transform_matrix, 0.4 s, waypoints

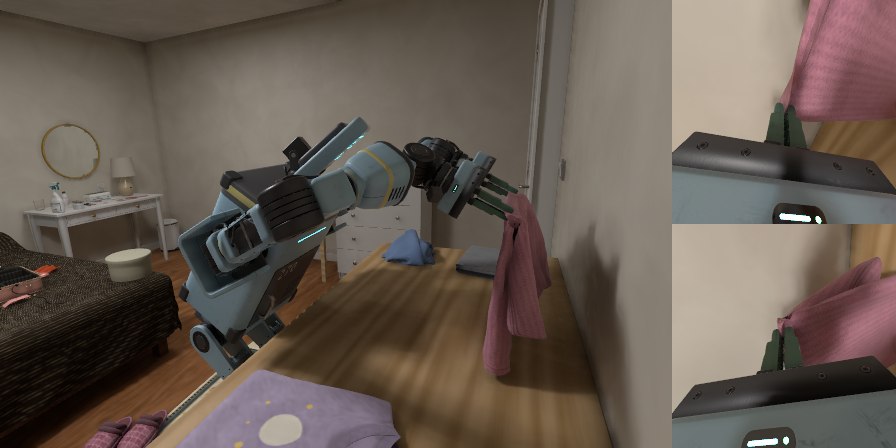R 689 -114 1166, 89 0 -46, -46 0 -89, 5. L 697 113 1169, 88 0 -47, -47 0 -88, 3. Base. Camera 701 -919 1333, -42 87 -24, 90 43 -4
right matrix: 0.004 -0.464 0.886 0.689 -1.000 -0.002 0.003 -0.114 0.000 -0.886 -0.464 1.166; gripper: 0.005
left matrix: 0.006 -0.467 0.884 0.697 -1.000 -0.004 0.005 0.113 0.001 -0.884 -0.467 1.169; gripper: 0.003
base: 0.000 0.000 0.000

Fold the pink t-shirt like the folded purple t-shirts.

right matrix: 0.005 -0.464 0.886 0.690 -1.000 -0.004 0.004 -0.114 0.002 -0.886 -0.464 1.166; gripper: 0.000
left matrix: 0.007 -0.466 0.885 0.697 -1.000 -0.005 0.005 0.113 0.002 -0.885 -0.466 1.170; gripper: 0.001
base: -0.009 -0.048 0.000
